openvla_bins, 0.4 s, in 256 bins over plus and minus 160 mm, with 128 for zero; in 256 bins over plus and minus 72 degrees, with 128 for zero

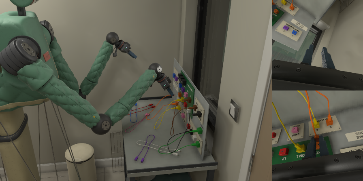R 236 20 1776, 55 73 41, -10 -43 90, 11. L -14 -247 1929, 72 54 43, -39 -20 90, 24. Base. Camera 983, -2 -90 -44

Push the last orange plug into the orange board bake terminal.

133 128 128 128 128 128 0 127 128 127 128 128 128 57 128 128 128
